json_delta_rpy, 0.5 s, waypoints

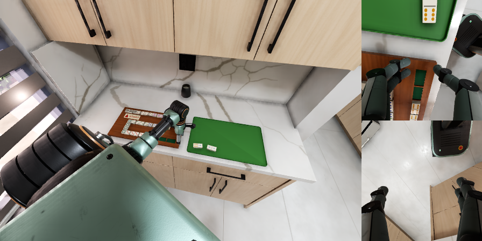R 228 -272 119, 0 -10 -99, 5 99 -10, 126, tips 0 -75 146, 12 74 147, -12 74 147. L 471 361 64, 0 0 -100, -84 -55 0, 43, tips 0 31 145, 12 -29 147, -12 -29 147. Base. Head 40 50. Camera 111 50 783, 49 42 -76, 64 -77 0

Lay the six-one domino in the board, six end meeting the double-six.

{"right": {"position": {"x": 0.0, "y": -0.5, "z": -0.2}, "rotation": {"roll": 0.1, "pitch": 0.0, "yaw": 0.0}, "index": {"index_x": 0.0, "index_y": -0.1, "index_z": 0.0}, "middle": {"middle_x": 0.0, "middle_y": -0.1, "middle_z": 0.0}}, "left": {"position": {"x": 47.3, "y": -85.6, "z": -12.6}, "rotation": {"roll": 0.4, "pitch": 0.1, "yaw": 2.7}, "thumb": {"thumb_x": 0.0, "thumb_y": 0.0, "thumb_z": -0.1}, "index": {"index_x": 0.0, "index_y": -0.1, "index_z": -0.1}, "middle": {"middle_x": 0.0, "middle_y": -0.1, "middle_z": -0.1}}, "base": {"forward": 0.0, "left": 0.1, "turn_left": 0.0}, "head": {"pan": -0.1, "tilt": 0.0}}
